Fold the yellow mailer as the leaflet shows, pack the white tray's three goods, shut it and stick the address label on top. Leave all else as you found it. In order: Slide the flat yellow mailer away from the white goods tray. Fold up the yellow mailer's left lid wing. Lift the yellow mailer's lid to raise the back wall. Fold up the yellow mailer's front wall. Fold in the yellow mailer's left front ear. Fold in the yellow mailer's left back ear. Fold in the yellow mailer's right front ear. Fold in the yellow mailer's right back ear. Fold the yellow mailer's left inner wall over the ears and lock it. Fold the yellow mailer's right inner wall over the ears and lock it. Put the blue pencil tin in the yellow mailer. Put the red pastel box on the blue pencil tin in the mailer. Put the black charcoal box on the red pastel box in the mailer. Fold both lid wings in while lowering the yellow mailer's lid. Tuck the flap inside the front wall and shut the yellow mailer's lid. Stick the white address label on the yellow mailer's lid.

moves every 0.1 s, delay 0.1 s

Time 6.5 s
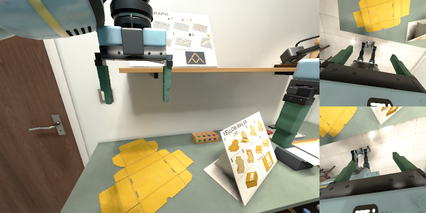C520 R565531290501600500599499515110e617492236 L487519307500600500599500514110e431500269 E492520

B506527489
B506525490
B505522491
B504520492
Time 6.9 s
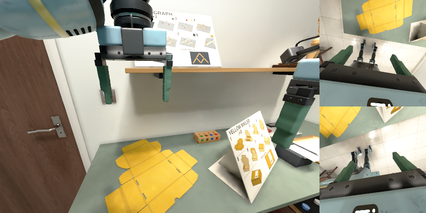C520 R565531290501600500599499515110e617492236 L487519307500600500599500514110e431500269 E492520

B504518493
B503516494
B503513495
B502510496
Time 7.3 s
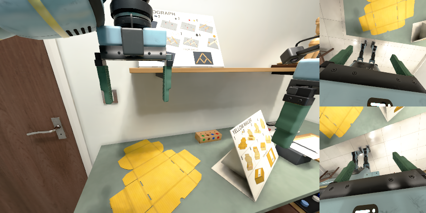C520 R565531290501600500599499515110e617492236 L487519307500600500599500514110e431500269 E492520

B502508497
B501505498
hold
hold
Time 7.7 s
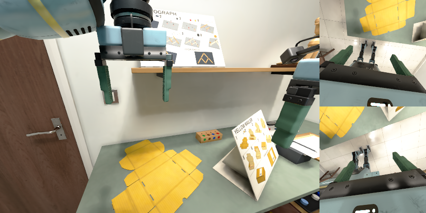C520 R565531290501600500599499515110e618492236 L487519307500600500599500514110e431500269 E492520

hold
E501504
E505524
E511555
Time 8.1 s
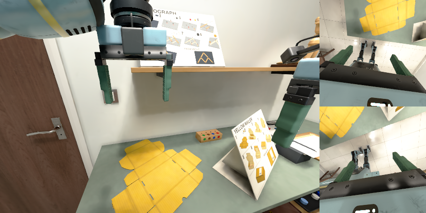C522 R565531289501600500599499514110e617492235 L488518307500600500599500514110e431500270 E492521

E518588
E522607
E522608
E518588
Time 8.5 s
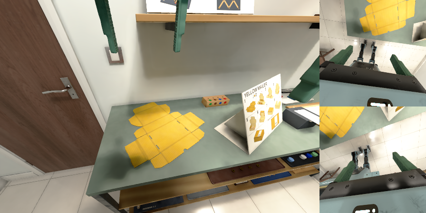C545 R570522286501600500600499506110e617483228 L494509310500600500600500506110e435491277 E497545

E511554
hold
hold
hold
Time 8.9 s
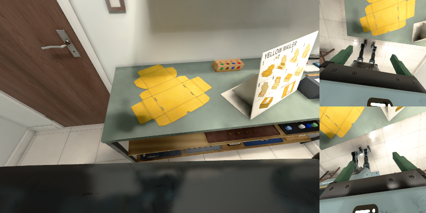C556 R572519286501600500600499502110e617480226 L497506312500600500600500502110e436488282 E499555

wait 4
R501500500
R504500500500501501500
R508499499501503502500
R512499499502504502500
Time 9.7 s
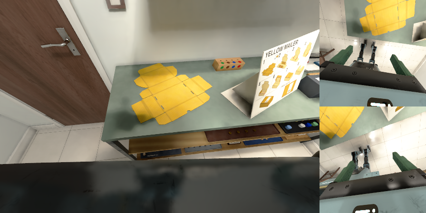C556 R573519286500600500600500501110e619481225 L497506312500600500600500502110e437488282 E499555

R515500499502504503500e509509490
R518501499502505504500e511511488
R521501498502506505500e514515487
R523502497502507505500e517519487
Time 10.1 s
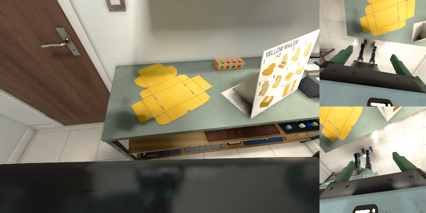C556 R580519285495600504600506494110e624486220 L497506312500600500600500502110e436488282 E499555

R525505497502507506500e518522487
R526507497502507507500e519525487
R526510498502506508500e519529488
R525513499502506509500e519532491
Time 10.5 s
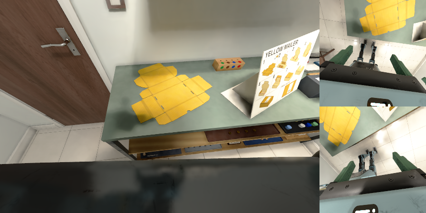C556 R591521284485599508597516484110e632497215 L497506312500600500600500502110e436488282 E499555

R522516499501505509500e519535494
R519518501500504509500e518537499
R515521503500503509500e517539503
R511523506499502509500e515540507
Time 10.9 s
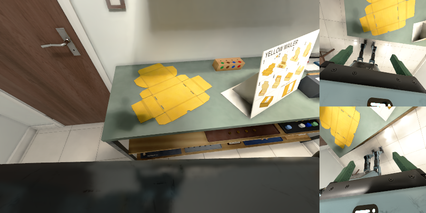C556 R600528284471595510593530478110e640514214 L497506312500600500600500502110e436487282 E499555

R506525509499500509500e512539513
R500526512498498508500e510538518
R494524514498497507500e508538524
R488523516498495506500e505535529
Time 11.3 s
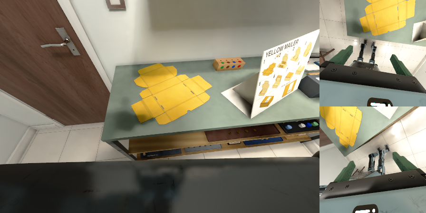C556 R601539288459591508588542478110e645530222 L497506312500600500600500502110e436487282 E499555

R482521517499493505500e501530533
R478518518499492503500e498526536 Le500500500
R474516519499491501500e496520539
R470512519499490499500e492513542
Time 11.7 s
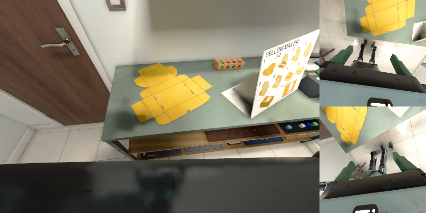C556 R593548296453588502587547487110e644542237 L497506312500600500600500502110e436487282 E499555

R468510518499490497500e489508543
R467506516500490495500e486503543
R467504514501490494500e485496539
R468502513502490493500e484492536
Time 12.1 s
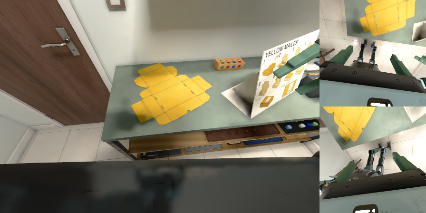C556 R579552303458591494591542500110e638543256 L497506312500600500600500502110e436487282 E499555

R469501511502490492500e482489535
R471500509502491491500e481485532
R474498508503493490500e481483528
R477497507504493490500e481483525
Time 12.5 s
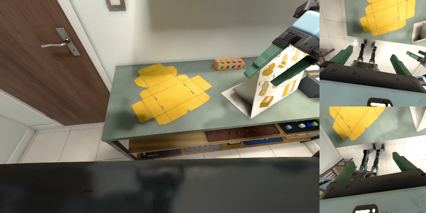C556 R566552308472596492595529514110e630537270 L497506312500600500600500502110e436488282 E499555

R479498505504494490500e482481521
R482498504503495490500e484481517
R484497504503495491500e485483515
R487496504504496492500e485485512
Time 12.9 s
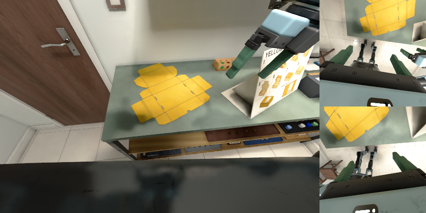C556 R558551310488599495596513524110e623529278 L497506312500600500600500502110e436488282 E499555

R490497502503497493500e488487509
R492498501502498494500e491488506
R494499502502499496500e492491505
R496499502502499497500e495494503
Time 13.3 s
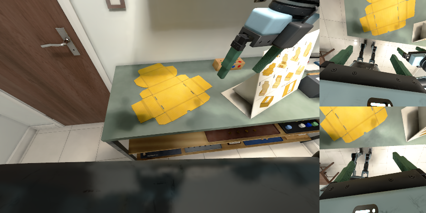C556 R553549311498600499596502528110e618524281 L497506312500600500600500502110e437487282 E499555

hold
hold
R500499500500500500500
hold
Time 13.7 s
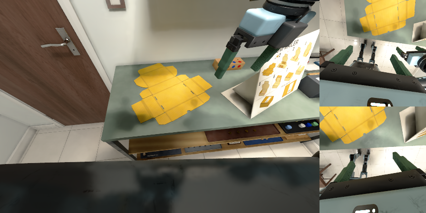C556 R553549312500600500596500529110e617523281 L497506312500600500600500502110e437488282 E499555

hold
R492516513500498500500e495498504 L490514507501499500460
R483531527500496500500e487501512 L479528514502499500460
R479538533500496500500 L473535519502499500460
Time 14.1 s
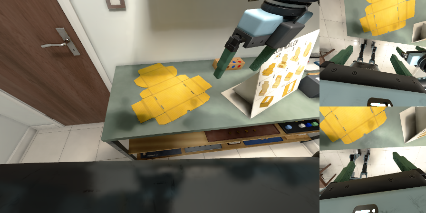C556 R550554316500600500595500531110e614524284 L494510314500600502600500503102e430490285 E499555

R479538533500495500500 L474534518503499500465
R480538532500495500500 L476533516503499500500
R481536532501496500500 L476531515503499500500
R480537532501496500500 L475533517503499501500
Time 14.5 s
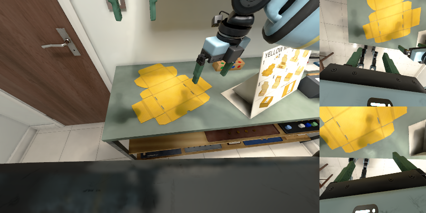C556 R542570330500600499593500537110e605531292 L484525322500600506600500504060e417499288 E499555

R479537533501495501500 L475534517503498501500
R480537533500495501500e473515515 L475533517502498500500e476516500
R480537532500496500500e471514514 L476532517502499500500
R480536532501496500500e468520514 L476532516503499500500
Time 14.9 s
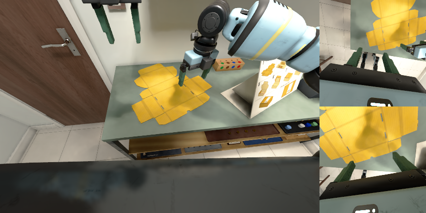C556 R533586343500600499590500543110e593538299 L473539329499600509600500507060e407506288 E499555

R480537532501495500500 L476532516503499500500
R480538532501495500500 L475533517503499500500
R480538531501496500500 L475533517503499500500
R485539524501497501500 L475533516503498501500
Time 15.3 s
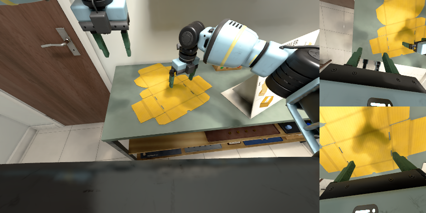C556 R525602357500600499587500550110e577547304 L462553336499599514600500508060e398514287 E499555

R490538515 L476533516503498501500
R496533508501499500500 L476533516503499500500e485514496
R498527503 L475533516503499500500e484516495
R500519501 L475531516503499500500e486517496
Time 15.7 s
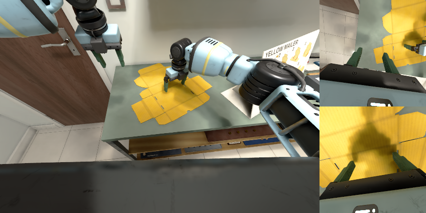C556 R521617363500600500585500552110e570554304 L451567343498598518599500510060e391521286 E499555

R500517499 L477531516502499500500e488517497
R500518499 L486520512e494510498
R500518499498500501500 L496508506
hold
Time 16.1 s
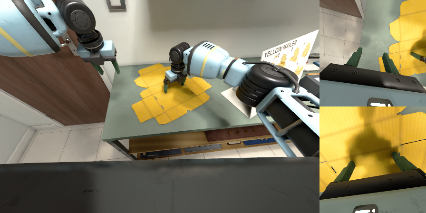C556 R521617364501600501585498552110e569554305 L444577349498598520599500511060e388526286 E499555

hold
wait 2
L500500503
L500501505
hold
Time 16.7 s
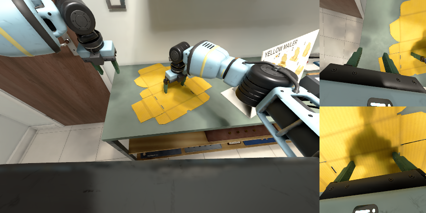C556 R521617364501600501585498552110e569554305 L444577349498598520599500511060e389526286 E499555

hold
hold
R494517494499505501500
R488517489499509501500
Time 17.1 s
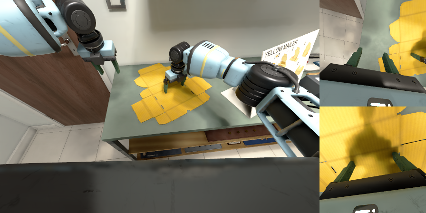C556 R521617363501600502586498551110e569554305 L444577349498598520599500511060e389526286 E499555

R484517485498512501500
R482516483498513501500e497506499
R481516483498513501500 L499500501
R481515483498513502500
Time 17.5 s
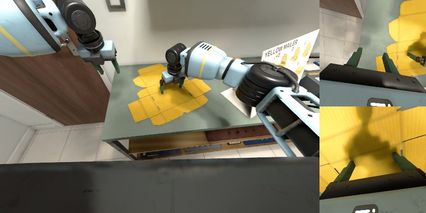C556 R515618359501600501593498536110e569554305 L444577349498598520599500511060e389526286 E499555

R482515483498513502500
R482514483498513502500
R481514482498513502500 L500500501501500500500
R500501502500501500500 L499501501500500500500
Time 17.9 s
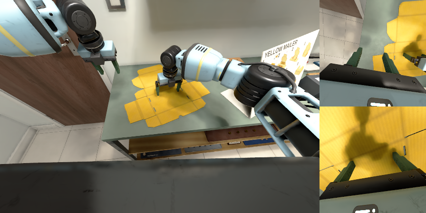C556 R512618356501600502596498527110e568554305 L444578349498598521599500511060e389526286 E499555

hold
hold
hold
L501500500
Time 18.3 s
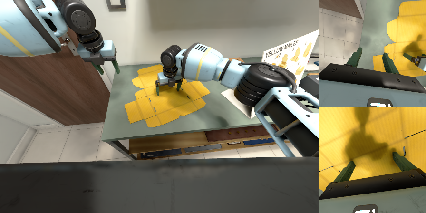C556 R512618356501600502596498527110e568554304 L444578349498598520599500511060e389526286 E499555

hold
R499505499499501501500
R498508498499503502500
R495509496499507501500
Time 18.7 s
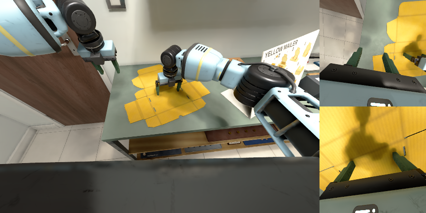C556 R512618356501600502597498525110e568555304 L444578349498598520599500511060e389526286 E499555

R492509493498511501500
R490509492498513502500
R490509492498513502500
R490509492499513502500
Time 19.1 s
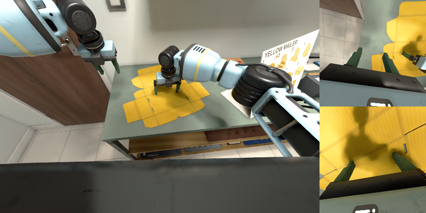C556 R509618355502600501600498510110e566555304 L444578349498598520599500511060e389526286 E499555

R490509492499514502500
R490509491498514502500
R489509492498514502500
R489509492499514502500
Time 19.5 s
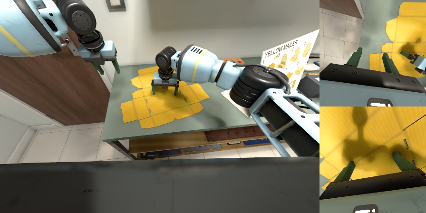C556 R506618352502600501600498492110e565556304 L444578349498598520599500511060e389526286 E499555

R489509492499514502500
R490509492499514502500e499503499
R490509492499514502500
R490509492499514502500
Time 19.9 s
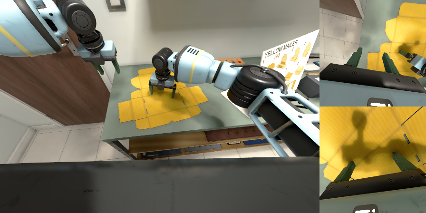C556 R502618350502600501596498474110e563555304 L444578349498598520599500511060e389526286 E499555

R490509493499513502500
R492509494499509502500
hold
hold
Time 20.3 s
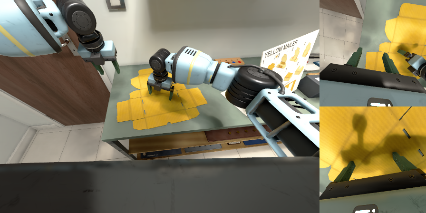C556 R500618349502600501593499463110e562556304 L444578349498598520599500511060e389526286 E499555

hold
R498509501499504502500
R498509504499507502500
R497510507500509502500
R496510509500511502500
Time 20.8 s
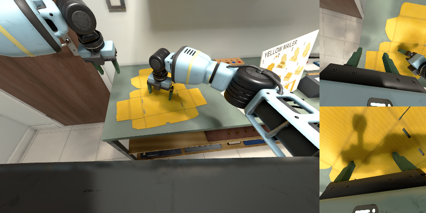C556 R500618350501600500591499458110e561556305 L444578349498598520599500511060e389526286 E499555

R495510510500512502500
R495510509500512502500
R497510506500508501500
R498510503
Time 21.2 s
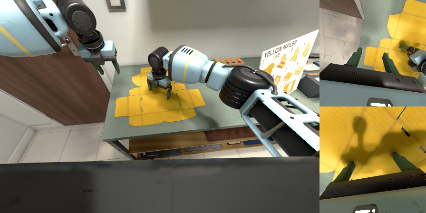C556 R498618353502600500584499446110e557556305 L444578349498598520599500511060e389526286 E499555

hold
hold
R501489505503499501500 L506510519502500499500
R504472510507495500500 L513519537504499499500
R509471518513489499500e517479503 L518522543505499499500
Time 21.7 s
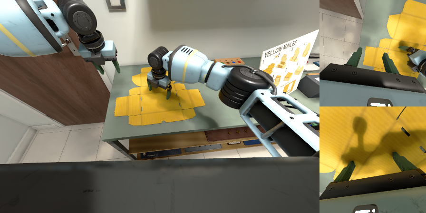C556 R499614354501600503585501447110e559553305 L446580354498598522599499512060e393528289 E499555

R514486521517484497500 L518520542506500498500
R515494523519482496500 L518521542506500498500
R514498524520482496500 L517522542505499499500
R514497525520482496500 L517523542505499499500e538515514
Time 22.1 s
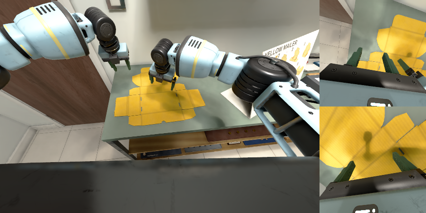C556 R504608363502596528595506470110e568549305 L453589372500596529599496512060e407535297 E499555

R514497524520481496500 L516525538505500498500e536515511
R513497524520481496500 L511528525504500499500e527518508
R512500523519482496500 L505532514503500500500
R510510519517485496500 L502533506
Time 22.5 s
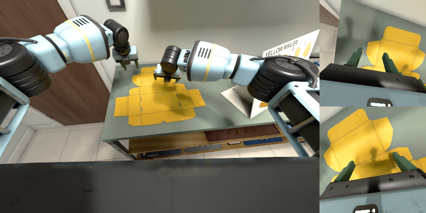C556 R510607374496584555600505500110e578549303 L459600386501594534599494513060e419542301 E499555

R508521514513488497500e512512496 L500533502
R504525508507493499500e504512498 L500528500
R501523503 L500523500
R500519500 L500516500
